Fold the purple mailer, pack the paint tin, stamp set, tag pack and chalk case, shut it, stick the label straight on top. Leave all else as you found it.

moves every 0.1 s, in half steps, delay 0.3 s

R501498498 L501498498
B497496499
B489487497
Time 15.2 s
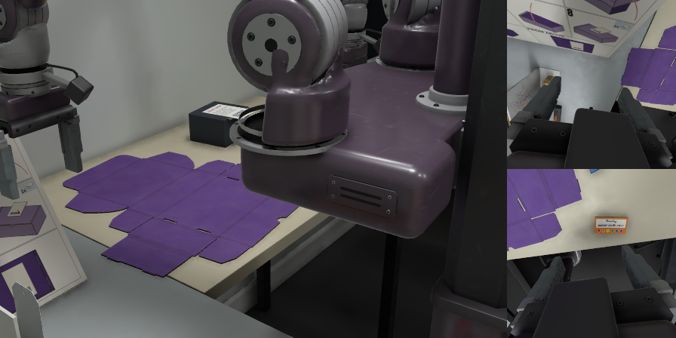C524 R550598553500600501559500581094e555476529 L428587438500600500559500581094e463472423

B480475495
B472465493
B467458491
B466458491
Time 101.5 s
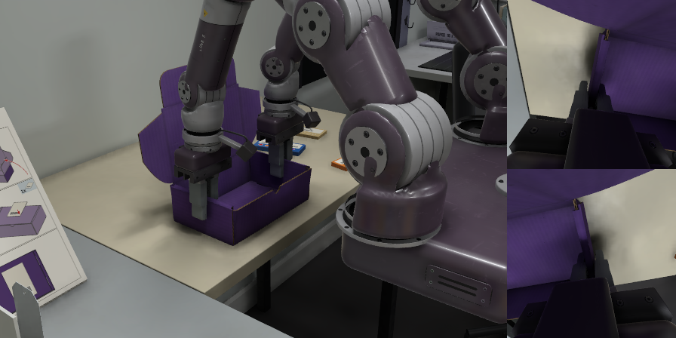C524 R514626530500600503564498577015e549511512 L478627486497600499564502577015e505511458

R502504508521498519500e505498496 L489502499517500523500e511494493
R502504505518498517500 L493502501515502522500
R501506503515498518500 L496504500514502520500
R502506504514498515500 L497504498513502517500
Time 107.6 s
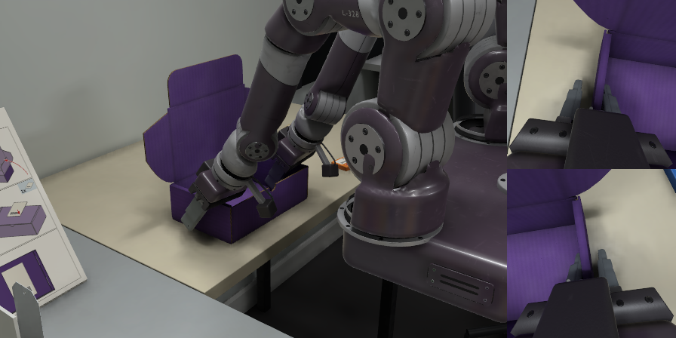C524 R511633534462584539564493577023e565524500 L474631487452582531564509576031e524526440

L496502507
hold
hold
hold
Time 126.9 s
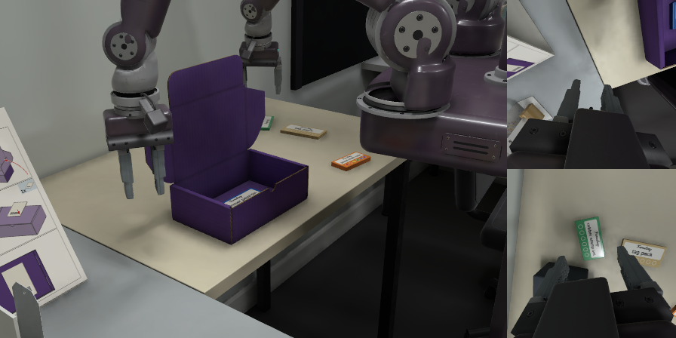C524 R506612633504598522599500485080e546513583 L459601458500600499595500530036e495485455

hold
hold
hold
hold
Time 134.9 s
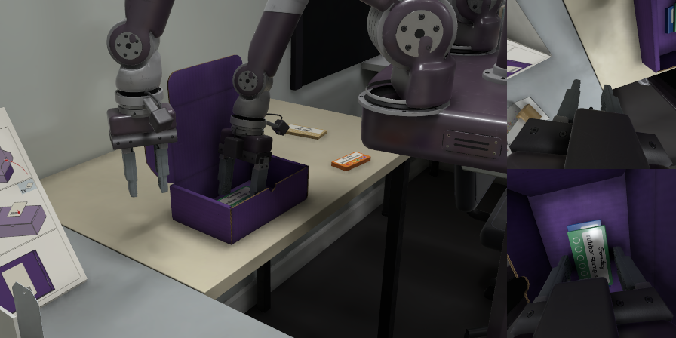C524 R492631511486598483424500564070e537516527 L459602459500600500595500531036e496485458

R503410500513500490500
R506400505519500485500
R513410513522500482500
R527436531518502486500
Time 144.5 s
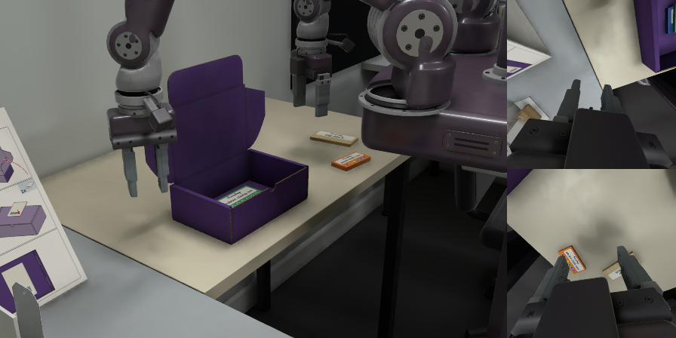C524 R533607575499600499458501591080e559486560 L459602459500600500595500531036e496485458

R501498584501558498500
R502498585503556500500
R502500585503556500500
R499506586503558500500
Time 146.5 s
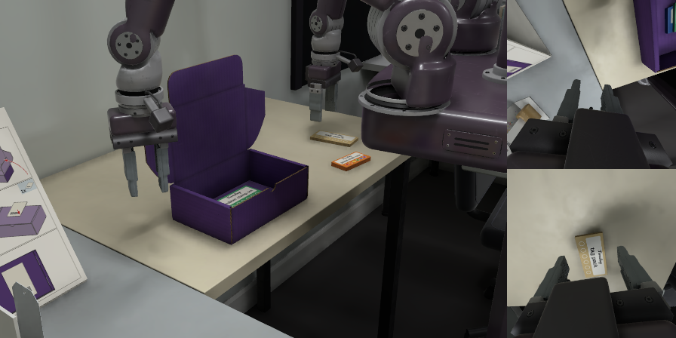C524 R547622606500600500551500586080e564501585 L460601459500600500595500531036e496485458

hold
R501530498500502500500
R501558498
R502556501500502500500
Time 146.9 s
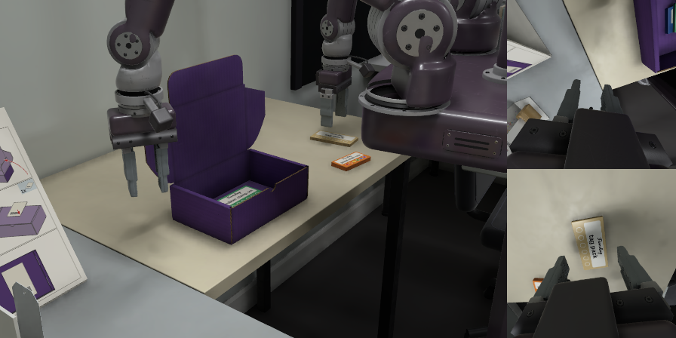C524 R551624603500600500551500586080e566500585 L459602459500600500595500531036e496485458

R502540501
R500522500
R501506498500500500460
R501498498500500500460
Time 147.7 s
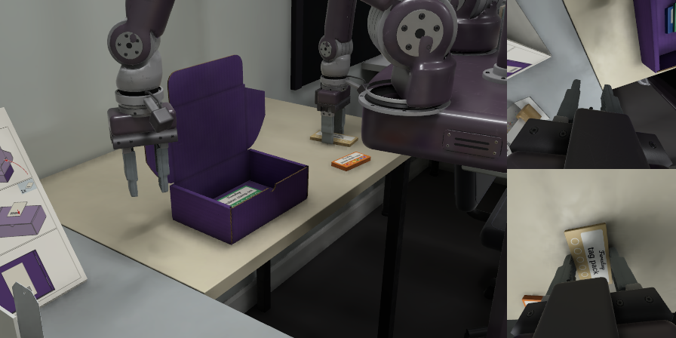C524 R551636603500600500552500585055e562511589 L459602459500600500595500531036e496485458

R502490501
R503450500
R501404498
R501382493498496499500
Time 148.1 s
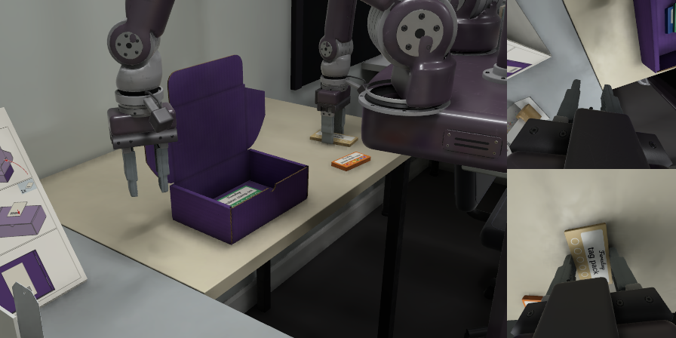C524 R551636603500600500552500585055e562511589 L459602459500600500595500531036e496485458

R497382485498488499500
R489416466498470499500
R481452450498456499500
R478480440497448500500
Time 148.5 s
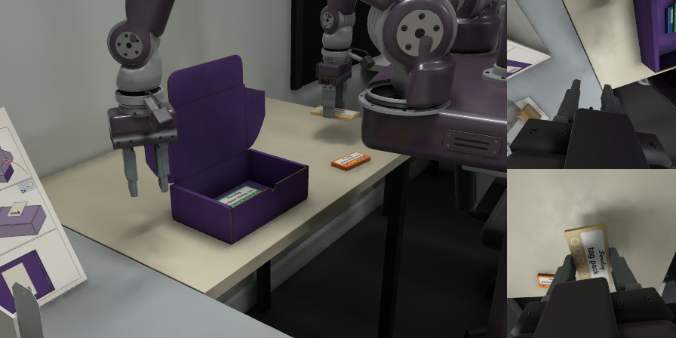C524 R551616602500600501550499586055e567496583 L460602459500600500595500531036e496485458

R476494436497444500500
R478498434497444500500
R478498434499442502500
R476498436499442502500
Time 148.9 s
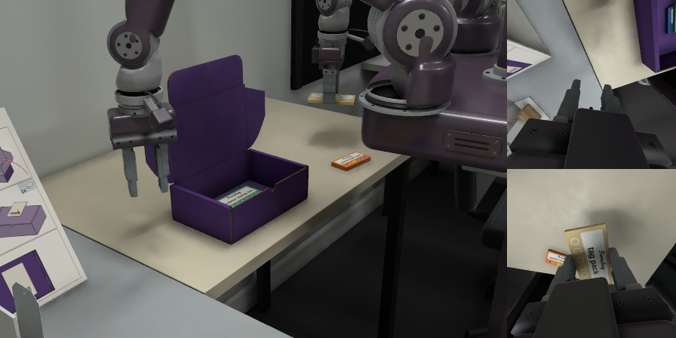C524 R547607592500600501520499598055e568486572 L459602459500600500595500531036e496485458

R478500434498444499500
R475498435497444500500
R474498432499444502500
R469500425499444502500
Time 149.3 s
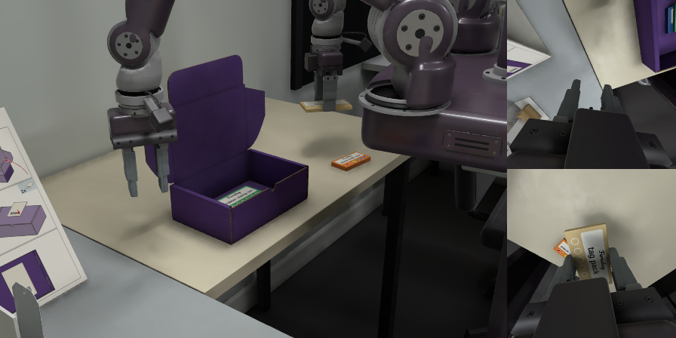C524 R541607576501600501473500596055e563485562 L459602459500600500595500531036e496485458

R463500418497444500500
R450500411497452500500
R438502407499464502500
R432504409499480502500
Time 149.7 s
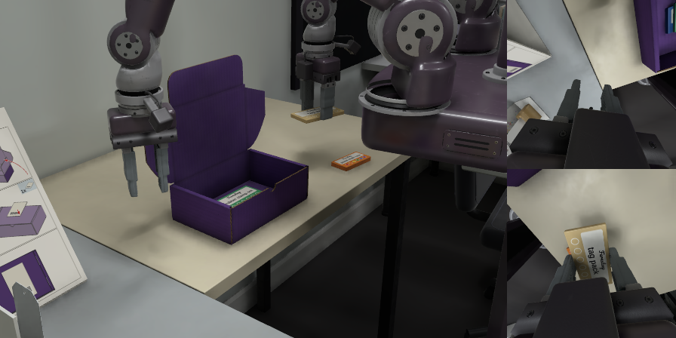C524 R533607560501600501436500577055e558485552 L459602459500600500595500531036e496485458

R428504411
R425502411
R426504412
R425504411
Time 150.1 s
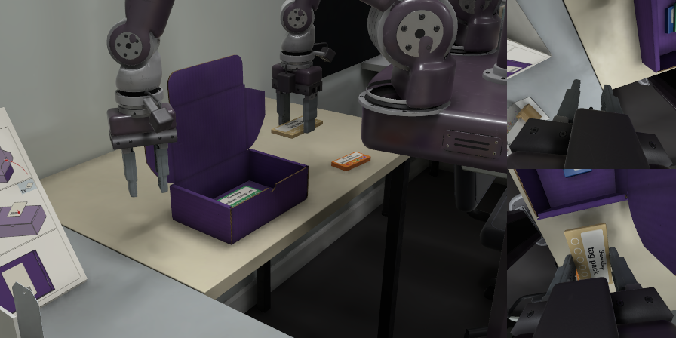C524 R519608541501600501424500565055e551488539 L459602459500600500595500531036e496485458

R425504411
R426502412
R431502419
R456502448
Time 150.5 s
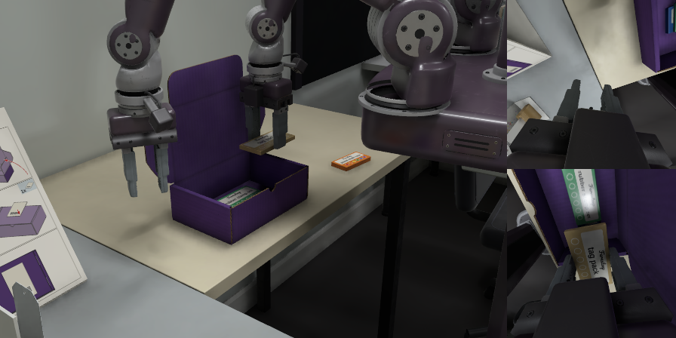C524 R504608525501600501424500565055e545493531 L459602459500600500595500531036e496485458

R485500481
hold
hold
R503498500500498500500
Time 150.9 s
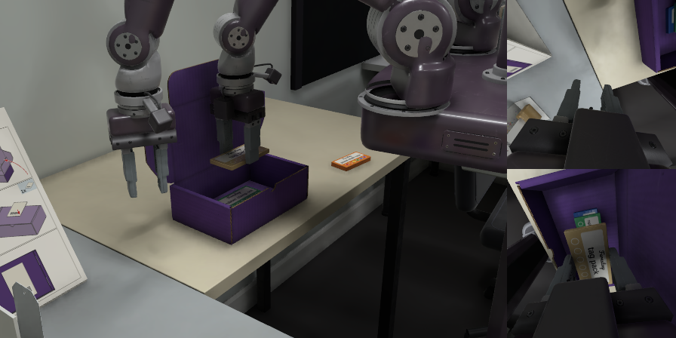C524 R492609511501600501424500565055e539501522 L459602459500600500595500531036e496485458

hold
R503518500500500500500
R502552501
R500572500
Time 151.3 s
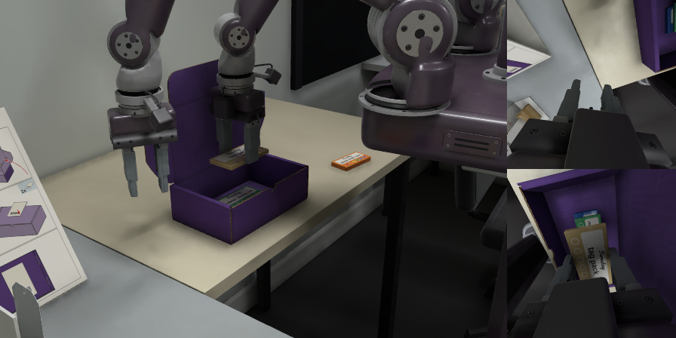C524 R493609511500600500424500565055e539501522 L459602459500600500595500531036e496485458

R500576500
R503562500
R504546501
R504526501
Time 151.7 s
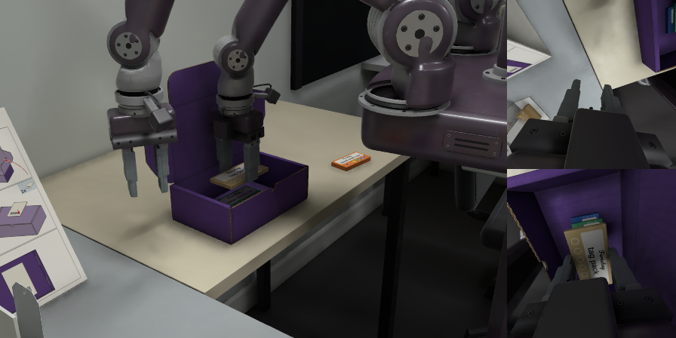C524 R492621511501600500424500565055e536509521 L459602459500600500595500531036e496485458

R502510501
R502500501499500502515
R503498500
R503498500500500500500
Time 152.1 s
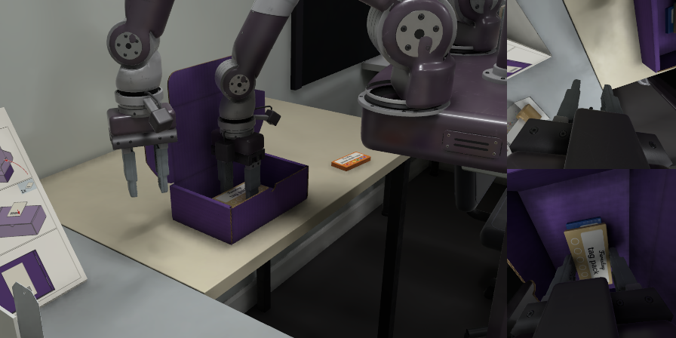C524 R492630511500600500424500565055e533517520 L459602459500600500595500531036e496485458

hold
R502472501
R502428501
R505402504
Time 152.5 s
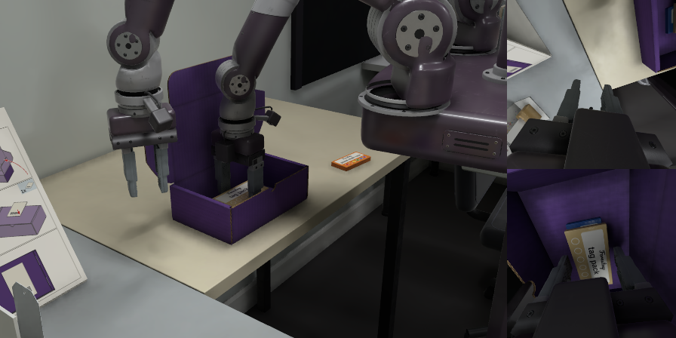C524 R492630511500600500424500565070e533517520 L459602459500600500595500531036e496485458

R511406509
R523426523
R538454542
R555476560
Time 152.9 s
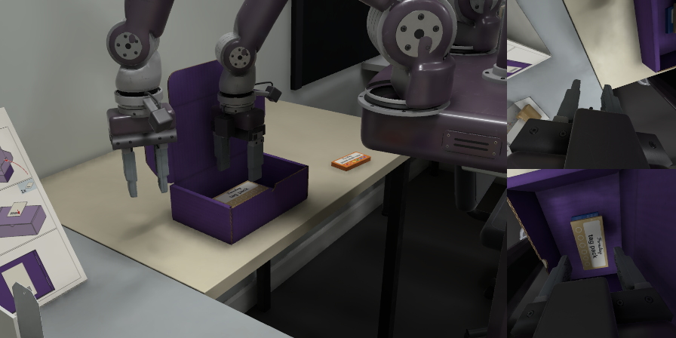C524 R493613512499600500424500565070e539503522 L459602459500600500595500531036e496485458

R569490577
R576496585
R581498588
R582498587
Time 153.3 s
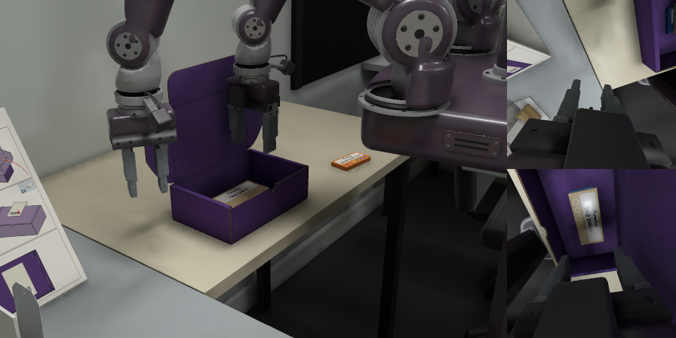C524 R501607521499600500424500565070e543495527 L459602459500600500595500531036e496485458

R581498585
R583498585501502498500
R587500583
R593500572501506498500
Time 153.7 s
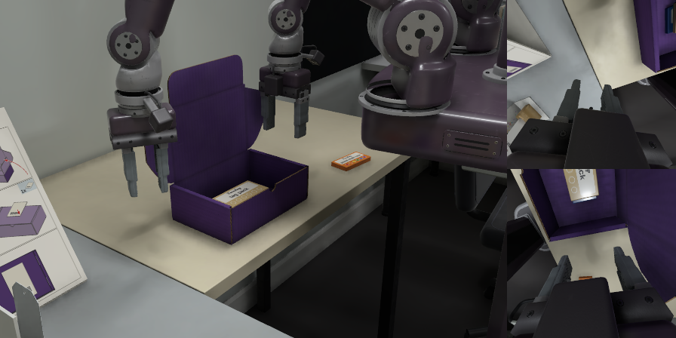C524 R518607540499600499424500565070e550488537 L459602459500600500595500531036e496485458

R600498560501510498500
R602502549501512498500
R599510539501514498500
R576530526501512498500
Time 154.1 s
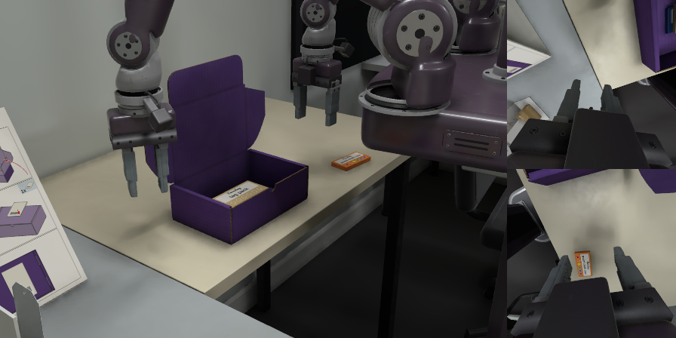C524 R536607556499600499426500567070e559484549 L459602459500600500595500531036e496485458

R546556513e485546529 Le500500500
R519556505501502498500e477550520
R510530500e487528510 Le503502500
hold
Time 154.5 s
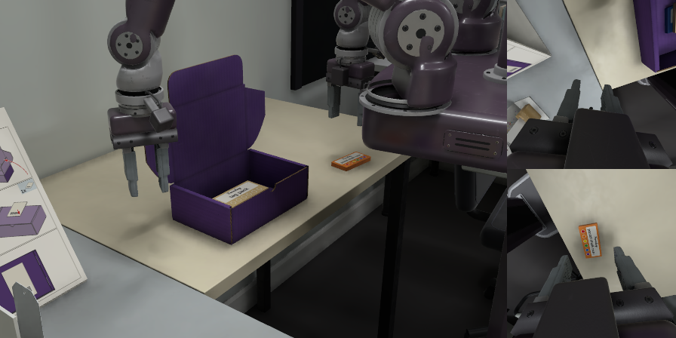C524 R554611563500600499432500573070e565484557 L460601459500600500595500531036e496485458

hold
R503500500
R503516502
R506544505e466542524
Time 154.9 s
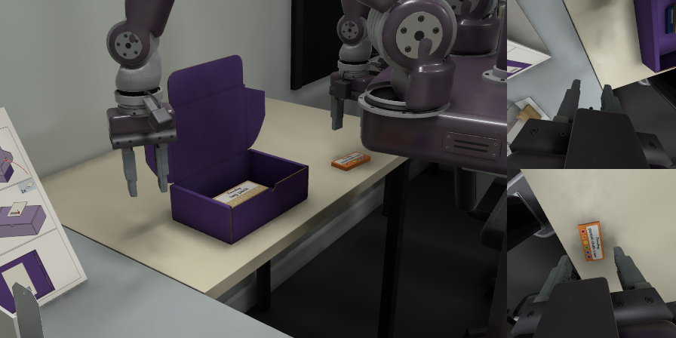C524 R555617564500600500432500574070e563491559 L459602459500600500595500531036e496485458

R508562506e451560533
R506566505e461566528 Le497500500
R504556501
R503542500
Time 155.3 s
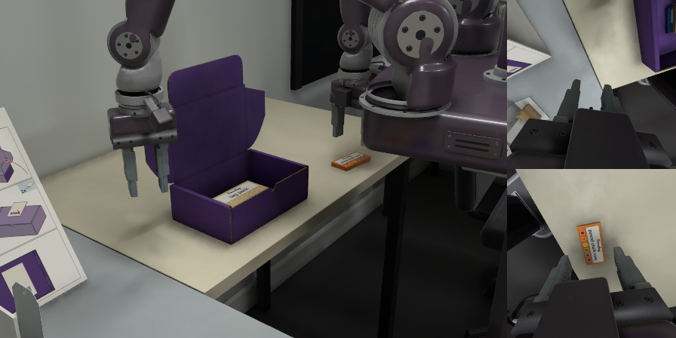C524 R556624564501600500432501574070e560495562 L459601459500600500595500531036e496485458

R503524500
R503510500
R503500500502500501460
R502498501500500500460
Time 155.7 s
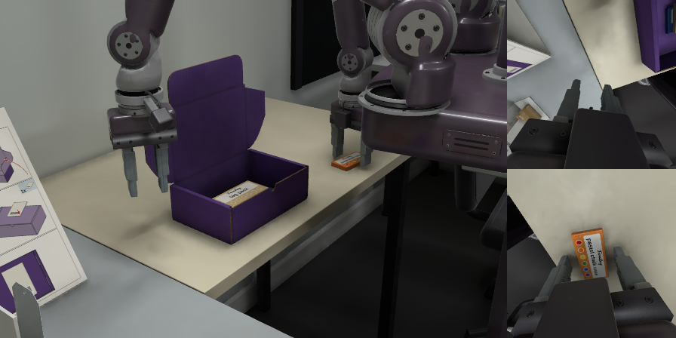C524 R556635565501600500432501574070e553507566 L459602459500600500595500531036e496485458

R502498501500500500460
R503500500500500500490
R503500500500500500490
R503500500500500500490
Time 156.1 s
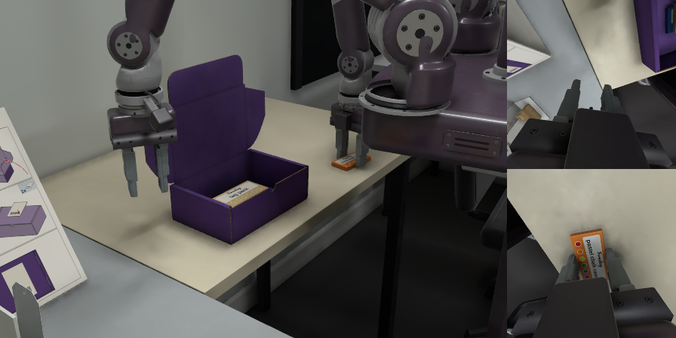C524 R556636565500600500432500574044e553509567 L459602459500600500595500531036e496485458

R501472498
R500422500
R500390500
R497382498e549388470 Le500500500
R483404492498496499500e541414464
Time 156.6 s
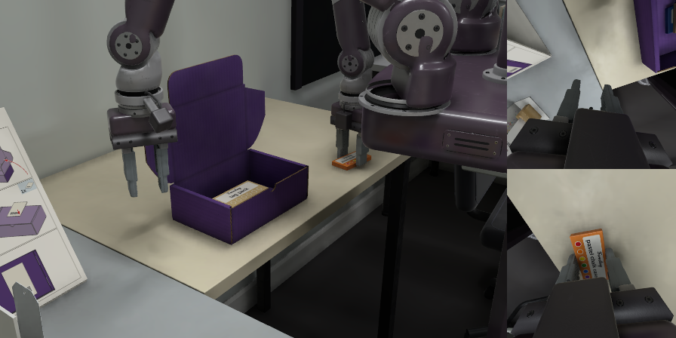C524 R556633565500600500432500574044e553506566 L459602459500600500595500531036e496485458

R463440486498494499500e522452462
R436470478500490500500e495484461
R407488466500486500500
R396498452500488500500
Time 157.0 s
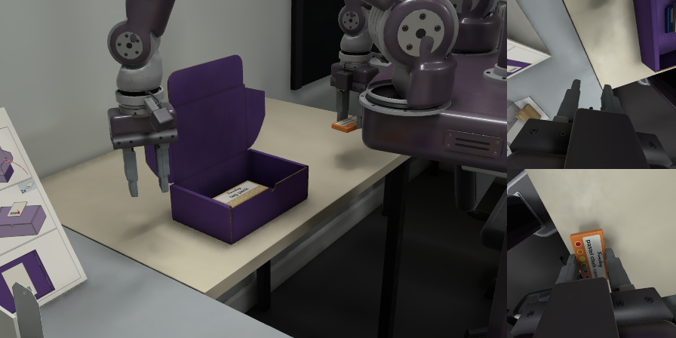C524 R555611564500600500432500573044e563484559 L460601459500600500595500531036e496485458

R398500436499490502500
R408502426
R415502417498496503500
R419502412
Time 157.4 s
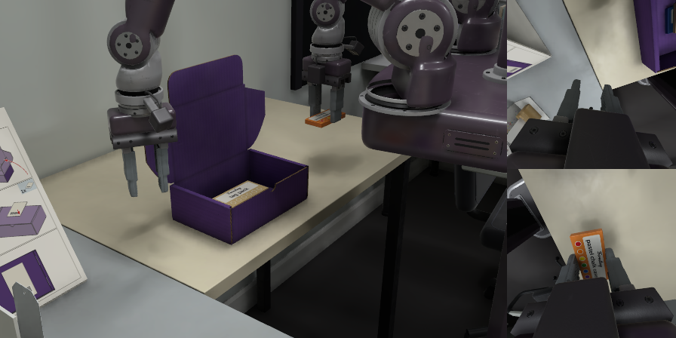C524 R537607557501600501426500567044e558484550 L459602459500600500595500531036e496485458

R419502409
R422504409
R423504410
R422504409
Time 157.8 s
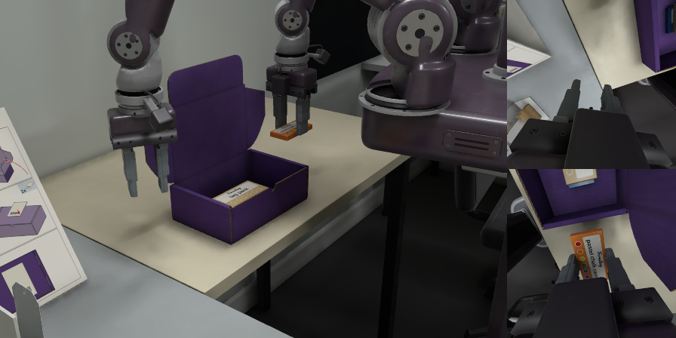C524 R518608540501600501424500565044e550488538 L459602459500600500595500531036e496485458

R422504409
R441502429
R471500465
hold
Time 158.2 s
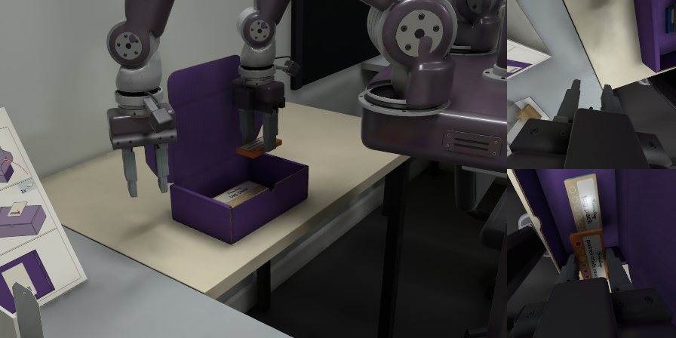C524 R500609520501600501424500565044e542496527 L459602459500600500595500531036e496485458

hold
hold
hold
R501530498
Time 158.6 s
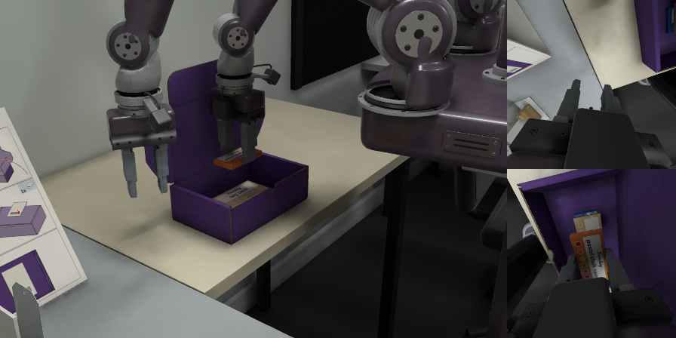C524 R492609511500600500424500565044e539501522 L459602459500600500595500531036e496485458

R504562498
R503572500
R503564500
R504548501
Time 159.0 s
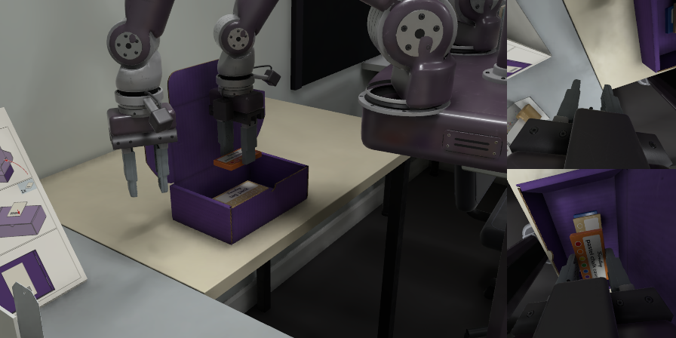C524 R492612511500600500424500565044e538503522 L459602459500600500595500531036e496485458

R504530501
R502514501
R502504501500502500515
hold
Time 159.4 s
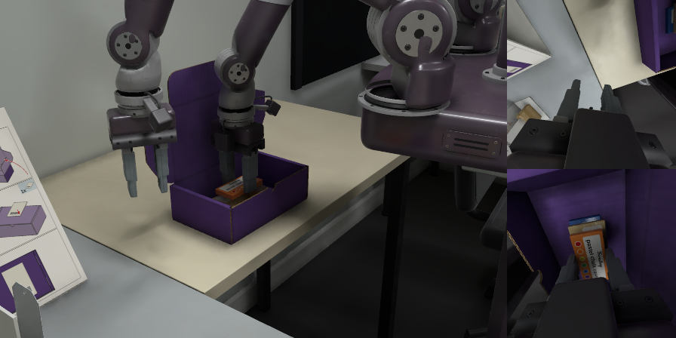C524 R492626511500600500424500565044e534514520 L459602459500600500595500531036e496485458

R502502501500500500500
hold
R503490500
R503460500
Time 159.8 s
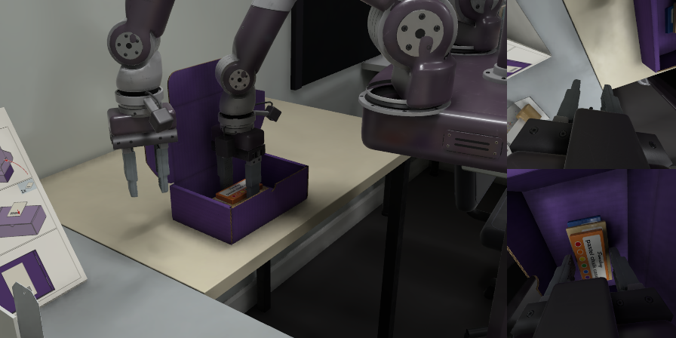C524 R492628511500600500424500565059e533515520 L459602459500600500595500531036e496485458

R504428501
R508412506
R515414514
R534430531
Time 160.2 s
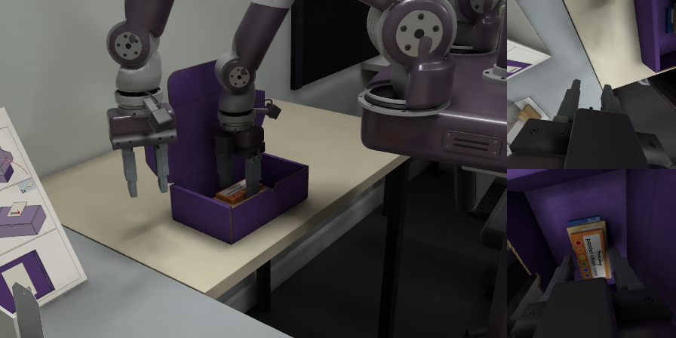C524 R492622511500600500424500565059e536508521 L459602459500600500595500531036e496485458

R554450552
R570462570
R583468579
R584472581
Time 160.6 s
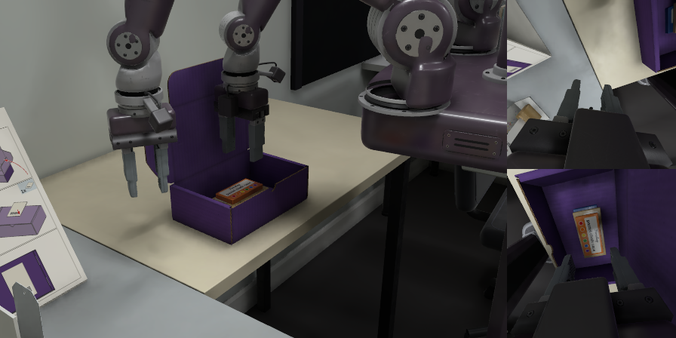C524 R496607514499600500424500565059e541498524 L459602459500600500595500531036e496485458

R576476575
R550486546
R521494516
hold
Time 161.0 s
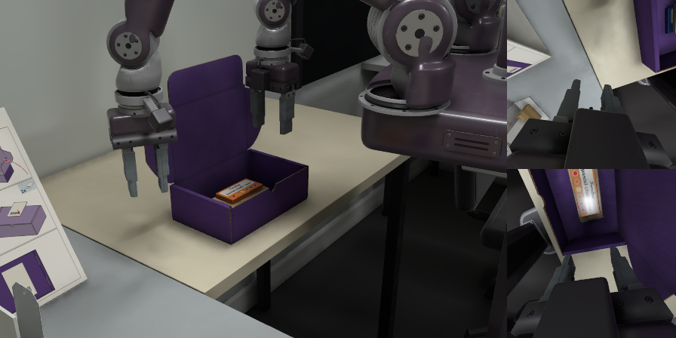C524 R513600532499600499424500565059e554483535 L459602459500600500595500531036e496485458

hold
hold
B496505497
B489514493
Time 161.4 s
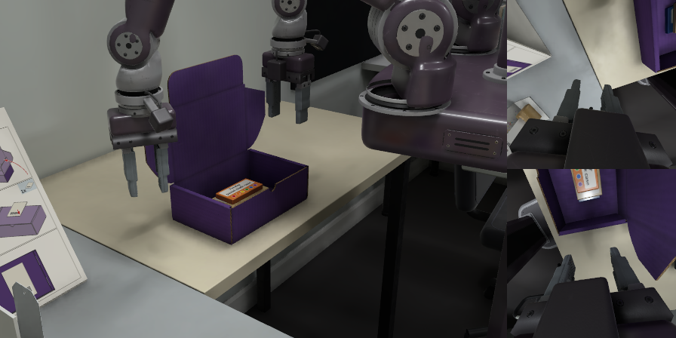C524 R517599536500600500424500565059e555482536 L459602459500600500595500531036e496485458

B481524489
B474533485
B468541480
B464546478
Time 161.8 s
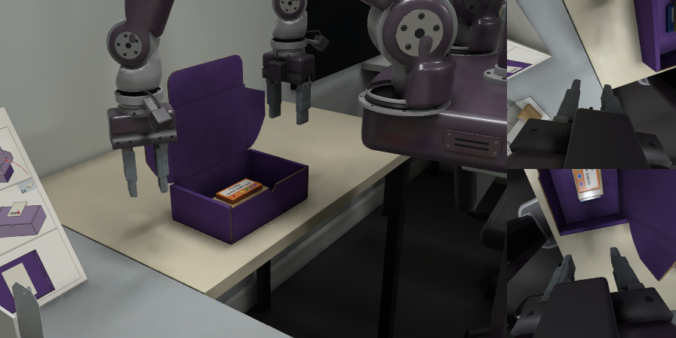C524 R519599533500600499425501566059e557482530 L460601457500600499595500530036e497485453

B462549477
B461550476
B462550476
B465546478
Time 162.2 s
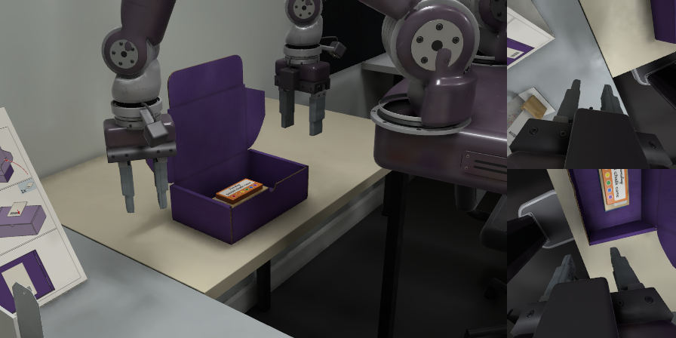C524 R524599516500600500428500570059e561482514 L461601443500600500597500525036e497485439

B468541480
B473533484
B481524488
B489515493
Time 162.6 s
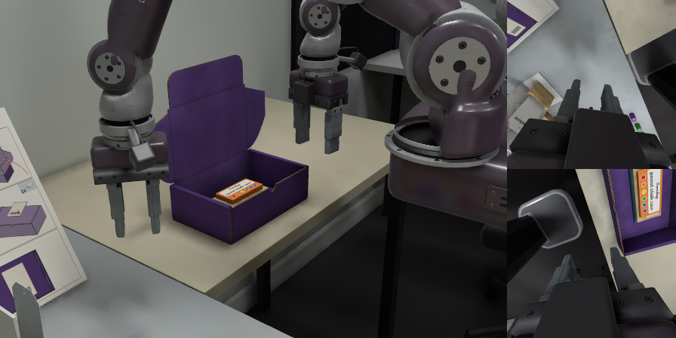C524 R528599494500600500433500575059e566483490 L461602426500600500598500518036e497485420

hold
hold
hold
hold
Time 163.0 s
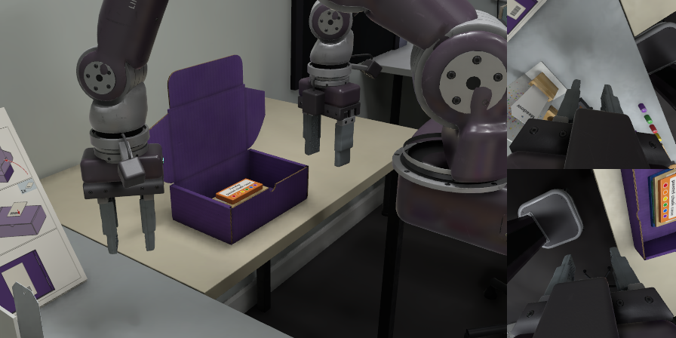C524 R531598482500600500436500577059e568483477 L461601417500600500599500514036e496485410

hold
hold
hold
hold
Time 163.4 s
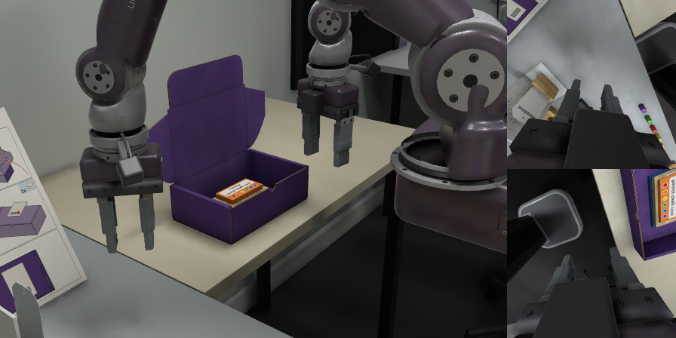C524 R531599483500600500436500577059e568483477 L460602417500600500599500514036e496485410

R489484560502496505500 L505484550503518504506
R477468617506490510505 L509470598504538509512
R474464643507488513500 L511462619505544512500
R473464644509488514500 L511462621508544511506
